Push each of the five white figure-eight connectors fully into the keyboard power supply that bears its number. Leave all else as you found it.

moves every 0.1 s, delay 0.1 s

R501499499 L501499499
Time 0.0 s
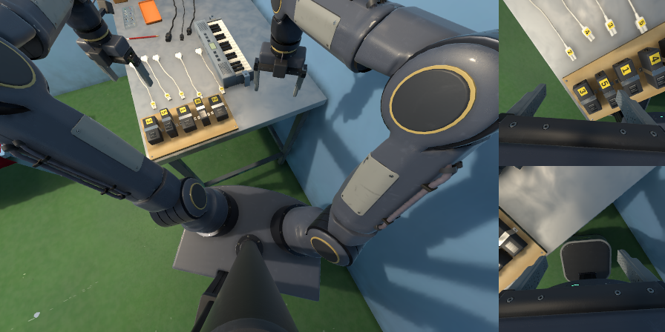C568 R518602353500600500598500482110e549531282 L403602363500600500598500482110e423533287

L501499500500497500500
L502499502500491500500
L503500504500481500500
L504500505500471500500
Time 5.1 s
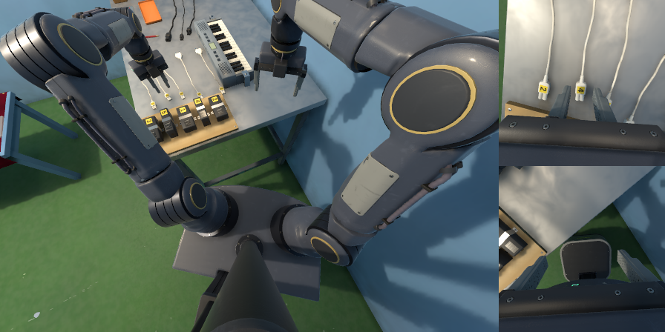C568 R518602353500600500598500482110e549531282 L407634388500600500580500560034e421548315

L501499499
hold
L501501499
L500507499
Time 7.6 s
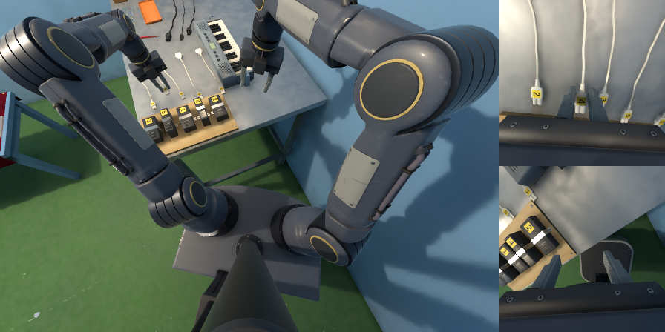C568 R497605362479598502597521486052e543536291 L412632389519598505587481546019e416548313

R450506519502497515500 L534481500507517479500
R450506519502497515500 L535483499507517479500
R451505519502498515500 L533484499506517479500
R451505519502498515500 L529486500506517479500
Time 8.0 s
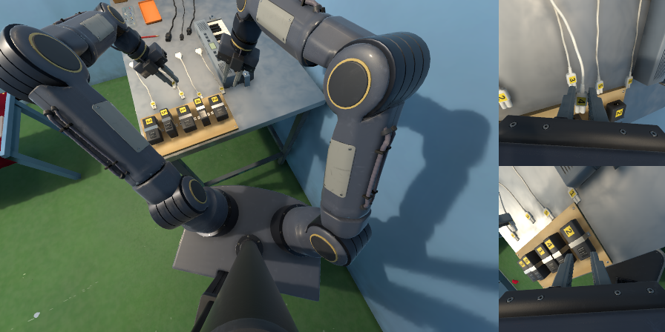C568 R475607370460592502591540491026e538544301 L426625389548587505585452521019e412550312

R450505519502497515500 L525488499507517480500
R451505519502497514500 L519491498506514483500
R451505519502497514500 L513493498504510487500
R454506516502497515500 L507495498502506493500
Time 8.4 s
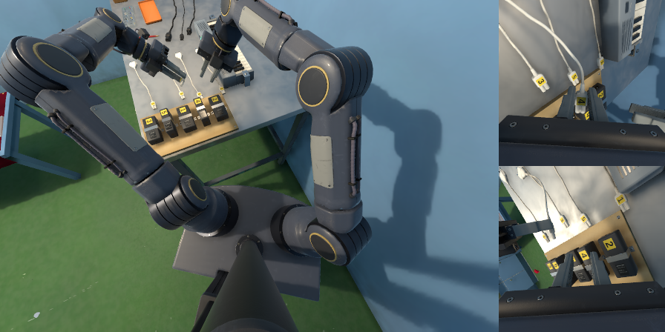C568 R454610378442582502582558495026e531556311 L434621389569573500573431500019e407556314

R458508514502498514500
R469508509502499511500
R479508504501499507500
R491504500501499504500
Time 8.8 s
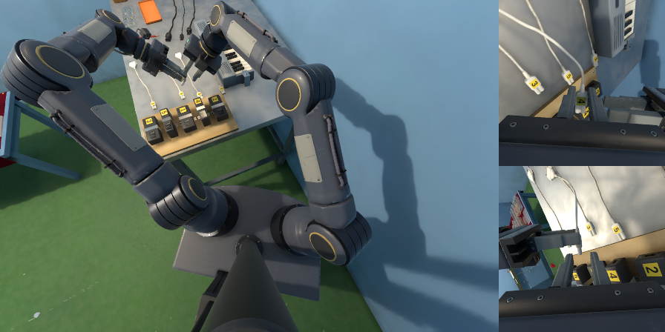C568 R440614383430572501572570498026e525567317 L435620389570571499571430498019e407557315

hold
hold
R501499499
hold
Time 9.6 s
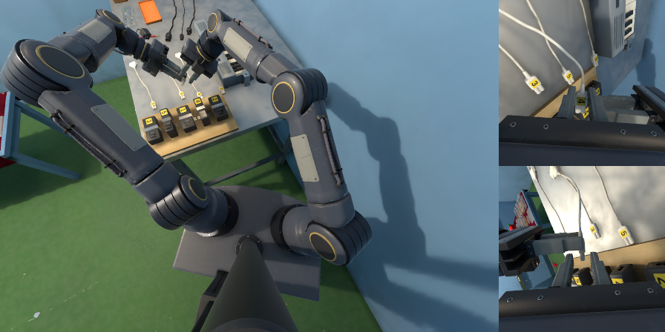C568 R436618383430571501571571499026e523570318 L435620389570571499571430498019e407557315

R489511500 L501499499
hold
R500500499500500501500 L501499499
hold
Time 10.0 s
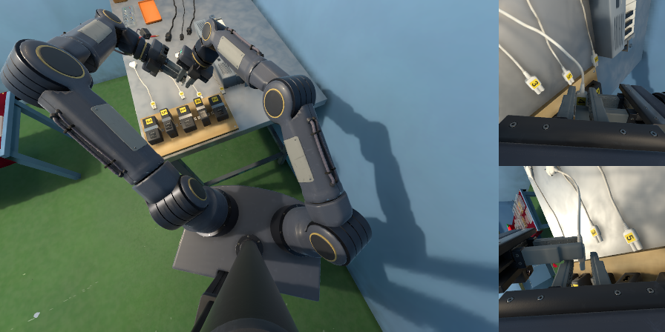C568 R433621383429571501571571499026e520573318 L435621389570571499571430498019e407557315

R501499498500500500474
hold
hold
R501499499
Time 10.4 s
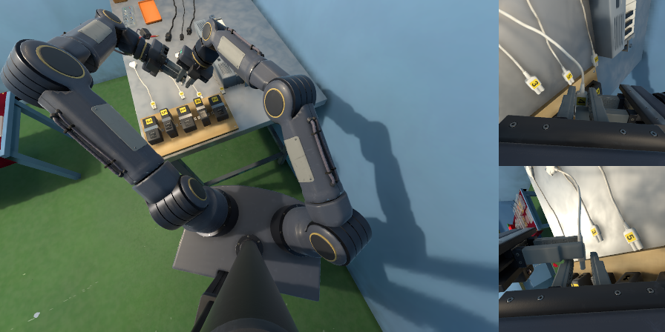C568 R433621383429571501571571499015e520573318 L435621389570571499571430498019e407557315

hold
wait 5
R501498498
hold
hold
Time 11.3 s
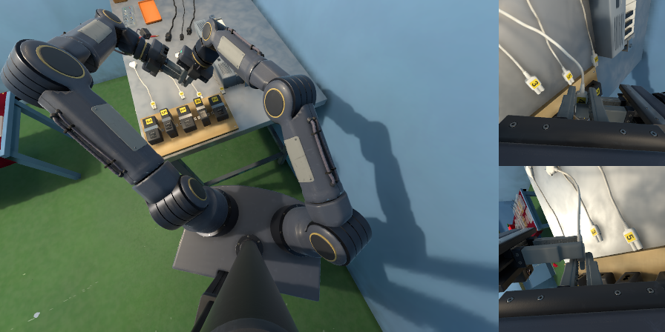C568 R433621383429571501571571499011e520573318 L435620389570571499571430498019e407557315

R501498498
hold
L501499499500500500513
hold
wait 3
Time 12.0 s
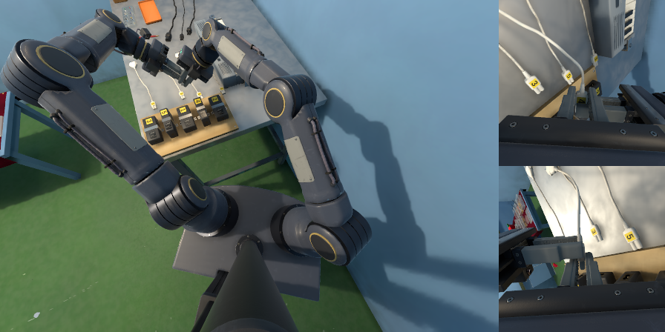C568 R433621383429571501571571499011e520573318 L435620389570571499571430498032e407557315

hold
L500499499
L498497499
R501499499500500501500 L496494499
R500496499500500507500 L494491499500500497500
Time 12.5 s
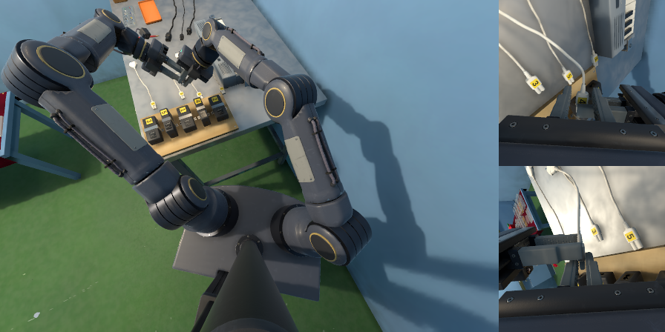C568 R433621383429570501570571499011e521573318 L434620389570571499571430498032e407557315

R500493499500500513500 L492488499500500493500
R500490499501500519500 L490485499500500485500
R499487498501500524500 L489482499499500476494
R499484499501500526500 L486483499499500470500
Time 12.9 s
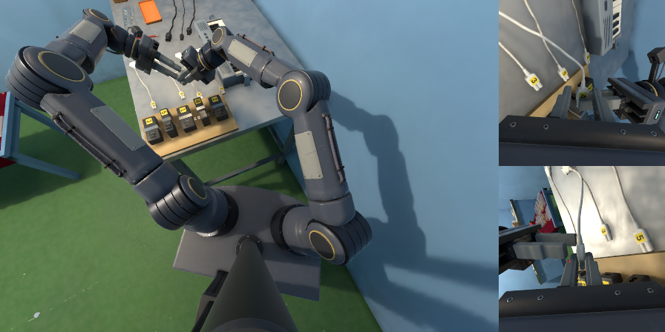C568 R432617383414551501551586499011e531572322 L430614389583556499556417499032e402563316

R500483499500500526500 L486486500499500468500
R501484499500500526500 L489490500499500468500
R502485498501500526500 L494493500499500470500
R502487498501500522500 L501495499500500477500
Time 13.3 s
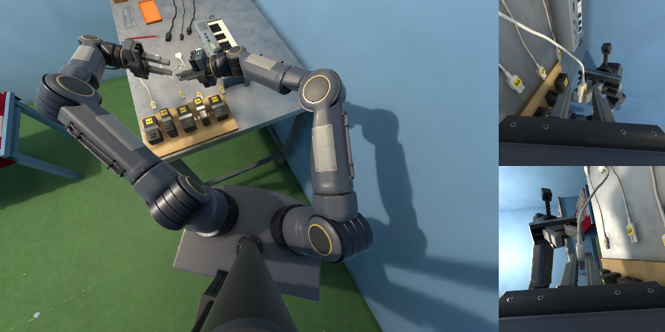C568 R432611382401516502516599500011e545582329 L425610389599515498515401500032e394580319

R502490499501500517500e510527509 L505496498500500484500
R501494499500500510500e503515504 L505496499500500492500
L503498499
hold
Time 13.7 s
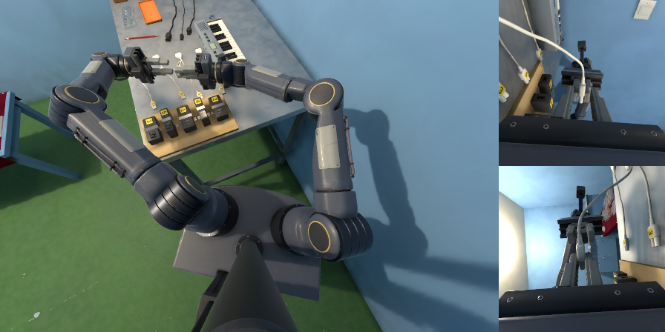C568 R432609383400500502500600500011e548589331 L426609389600500498500400500026e392584320

L501499498500500500500
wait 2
L501499499
L504499499
L514499497
L522498496
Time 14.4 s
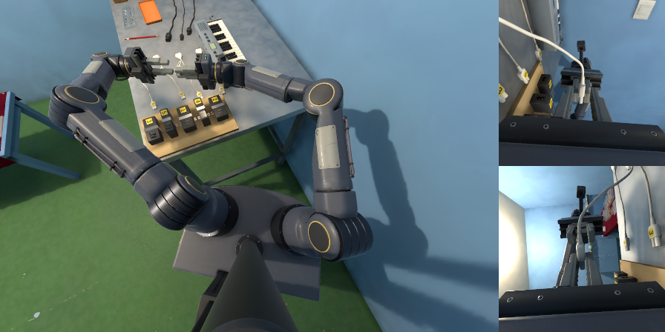C568 R432609383400500502500600500011e548589331 L427609389600500498500400500026e392583319

L524498497
L521498498
L513499498
L504499498500500500500
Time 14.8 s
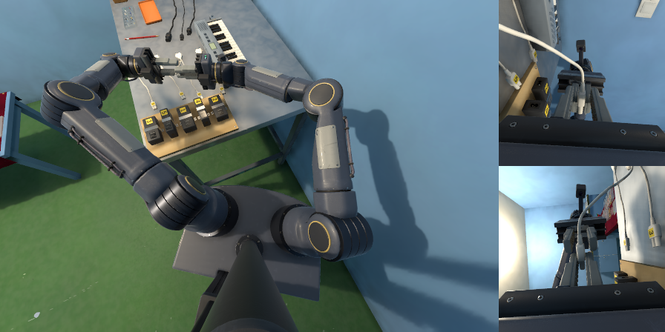C568 R432609383400500502500600500011e548589331 L436609388600500498500400500026e393579318

hold
L500499499500500500474
hold
hold
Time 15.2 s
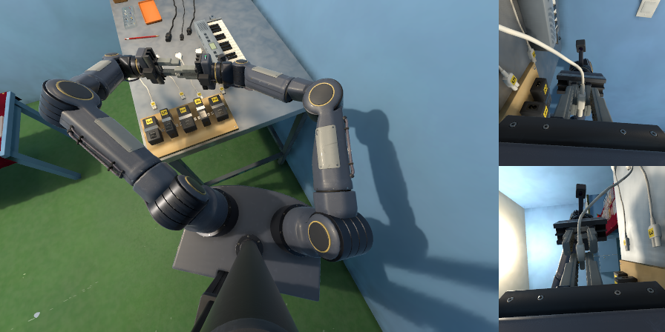C568 R432609383400500502500600500011e548589331 L436609388600500498500400500024e393579318

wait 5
R501499499500500500513
hold
hold
hold
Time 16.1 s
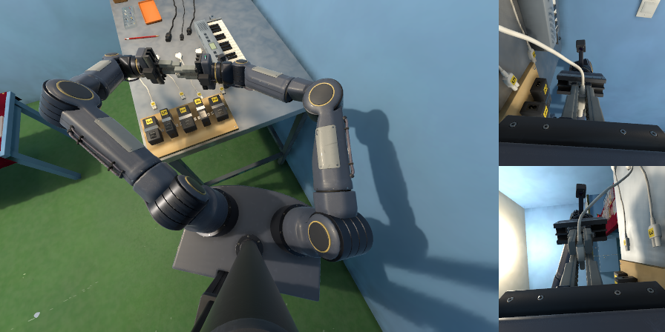C568 R432609383400500502500600500011e548589331 L436609388600500498500400500011e393579318

hold
hold
R502499498
R507499498
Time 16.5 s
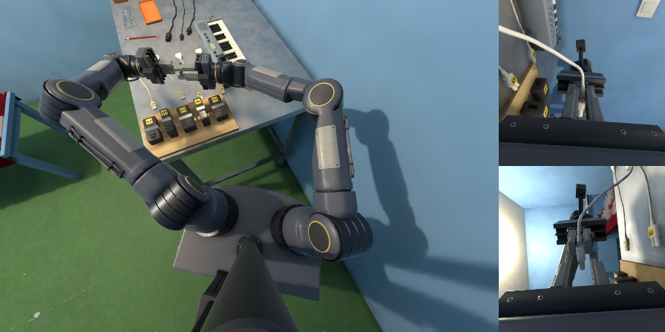C568 R432609383400500502500600499024e548589331 L436609388600500498500400500011e393579318

R514498498 L501500499500500501500
R523498498 L502503499499499506500
R528499497501500499500 L504506499498497512500
R535500496502498494500 L504510499496495520500
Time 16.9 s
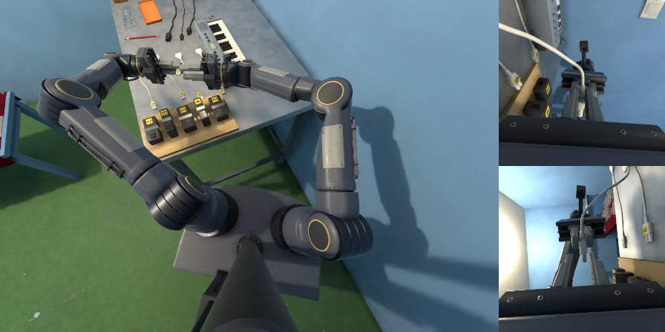C568 R440609382400501502501600500024e556587330 L437610388600508500508400502011e394576317

R537501493503496487510 L504514499495494526500e512469490
R538503491504495479500 L504516499495494529500e516467490
R539505489505494472500 L504518498494494530500e520466491
R541504488506493469500 L504519498494493530500e523467492
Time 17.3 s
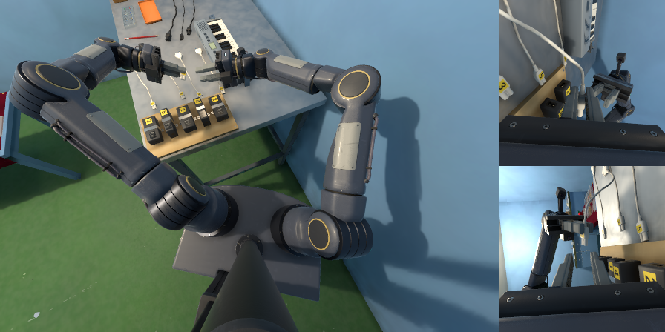C568 R456610379404527497527596506034e561571324 L438617388589545506544411512011e400562313

R542504486507492467500 L504520498494493531500e525470493
R541504486506493468500 L504521497495494530500
R542502486506493467500 L504521497495494531500
R543502487506493468500 L503520496495493530500
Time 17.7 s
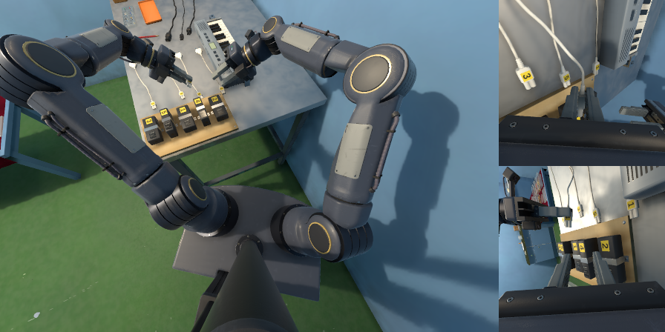C568 R473612374427567493565573519034e556554313 L439626388561579508576439524011e411551311

R544501487506492468500 L503518495494493530500
R544501487506492468500 L502516494494494530500
R543500488507492467500 L502513492494494530500
R539500489507493467500 L502509490495494527500
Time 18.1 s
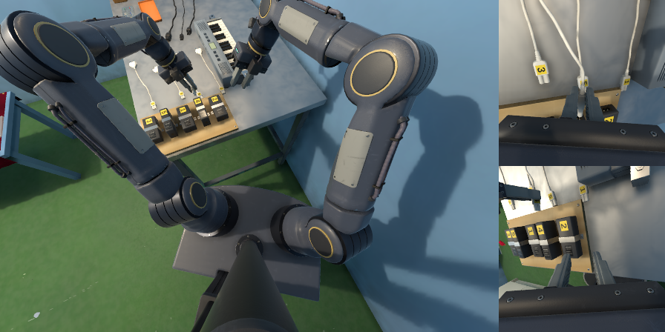C568 R491612370465593495588535532034e549546305 L440634386521598503591479536011e423544312

R532499491506494470500 L501505490496495521500
R524498493504495476500 L502503491498497513500
R516498496503496484500 L503501492499499506500
R508499498 L503500494
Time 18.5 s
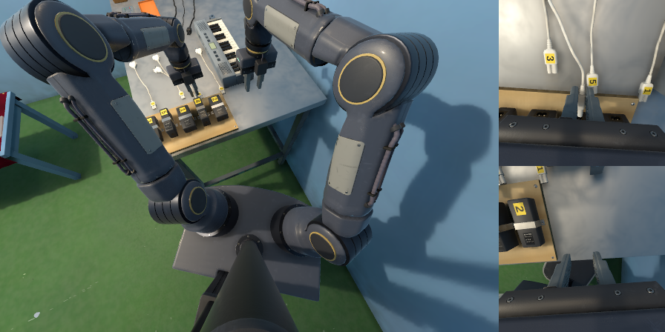C568 R502612367498600500592502540034e542543300 L441636383500600500591499541011e429542313

L503499495
R501500499
hold
hold
hold
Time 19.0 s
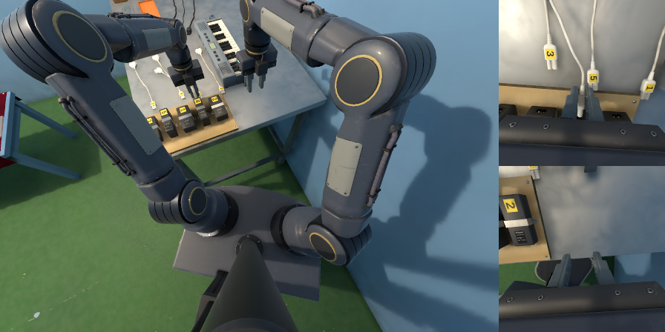C568 R503612367500600500591500541034e542542300 L441636382500600500591500541011e429542312

hold
hold
R500500499
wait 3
L501499497
L502499495
